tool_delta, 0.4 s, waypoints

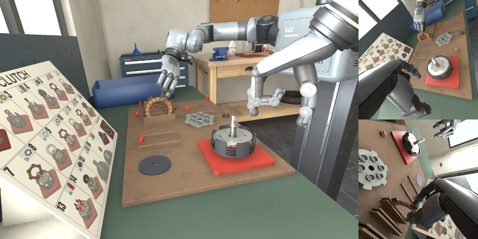R -69 189 695, -50 86 -11, 21 0 -98, 5, tips 25 27 124, 25 62 124, 6 35 76, -12 33 68. L 163 137 335, 0 100 0, 80 0 -60, 44, tips 17 -5 124, 27 -87 125, 6 -44 75, -13 -40 67. Base. Camera 310, -2 38 92, 100 6 0

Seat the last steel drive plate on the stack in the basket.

R500500500500500500499t500500500i501501499m500500500r500500500 L560409529500499508501t500501500i500499500m500500500r500500500 B500500500
